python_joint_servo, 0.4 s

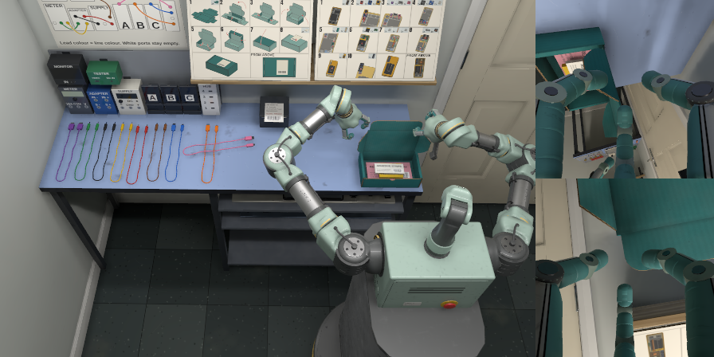R joints 86 29 -63 119 100 -130 70, 569 -99 1043, 71 7 -71, 41 77 49, 40, tips 0 -28 147, 24 14 147, -24 14 146. L joints 95 38 -78 88 -113 94 52, 602 143 1001, 27 -36 -89, 87 49 6, 40, tips 0 28 147, 25 -14 147, -24 -14 147. Torso joints 279. Base. Camera -610 436 2421, 57 1 -82, 0 -100 -1
right.servo_j([1.506, 0.504, -1.103, 2.073, 1.738, -2.263, 1.228])
right.gripper.move(0.040)
right.move_thumb(0.000, -0.028, 0.147)
right.move_index(0.024, 0.014, 0.147)
right.move_middle(-0.024, 0.014, 0.146)
left.servo_j([1.664, 0.665, -1.362, 1.545, -1.979, 1.638, 0.901])
left.gripper.move(0.040)
left.move_thumb(0.000, 0.028, 0.147)
left.move_index(0.025, -0.014, 0.147)
left.move_middle(-0.024, -0.014, 0.147)
torso.move(0.279)
base.move(0.000, 0.000, 0.000)

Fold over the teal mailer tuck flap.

right.servo_j([1.521, 0.328, -1.342, 2.198, 1.368, -2.530, 1.437])
right.move_thumb(0.000, -0.027, 0.146)
right.move_index(0.023, 0.015, 0.147)
left.servo_j([1.531, 0.676, -1.298, 1.444, -1.851, 1.522, 1.166])
left.move_index(0.024, -0.014, 0.147)
left.move_middle(-0.025, -0.013, 0.146)
torso.move(0.287)
